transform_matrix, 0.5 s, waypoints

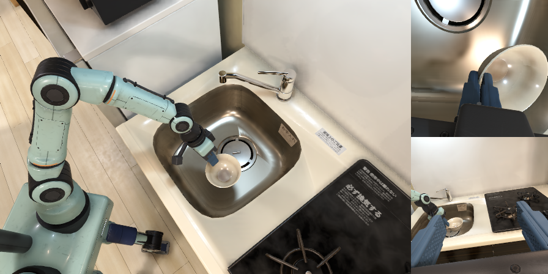R 164 -195 1200, 73 68 -7, 68 -73 5, 94. L 362 344 836, 34 -13 -93, 72 -61 34, 6. Camera 485 13 1667, -17 44 -88, 98 16 -11
right matrix: 0.017 0.679 0.734 0.164 0.084 -0.733 0.675 -0.195 0.996 0.050 -0.070 1.200; gripper: 0.094
left matrix: 0.608 0.719 0.335 0.362 0.786 -0.605 -0.128 0.344 0.111 0.341 -0.933 0.836; gripper: 0.006

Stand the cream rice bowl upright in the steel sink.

left matrix: 0.607 0.719 0.338 0.361 0.786 -0.605 -0.126 0.348 0.114 0.343 -0.933 0.743; gripper: 0.000
